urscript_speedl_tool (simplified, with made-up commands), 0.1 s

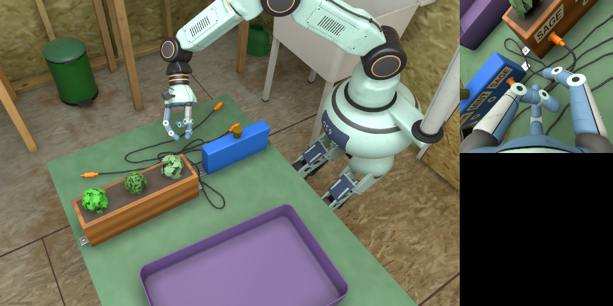R -102 831 760, 11 68 -73, -62 62 48, 31, tips 0 28 103, 18 10 146, -19 10 146. Base. Camera 1723, 3 77 64, 100 -4 0

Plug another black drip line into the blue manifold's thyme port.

speedl(in_tool([0.000, 0.000, 0.000, 0.00, 0.00, 0.00]), a=5)
rq_move(200)
set_thumb([0.000, 0.000, 0.000])
set_index([0.000, 0.000, 0.000])
set_middle([0.000, 0.000, 0.000])
set_base([0.000, -0.021, 0.01])
